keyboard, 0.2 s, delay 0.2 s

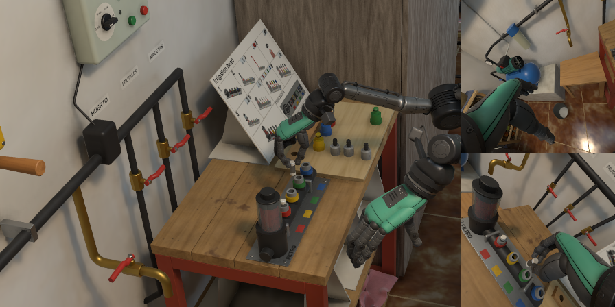R 38 1073 1610, -3 100 0, -100 -3 -1, 7, tips 15 34 124, 24 58 125, 6 54 125, -10 42 56, -22 41 52. L 177 895 1040, 0 100 0, 99 0 15, 96, tips 15 12 123, 21 -106 124, 4 -106 125, -13 -107 122, -28 -104 102. Base. Camera 1970, -6 54 84, 99 11 0

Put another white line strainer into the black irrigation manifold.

R> a1 f7 s5 x7
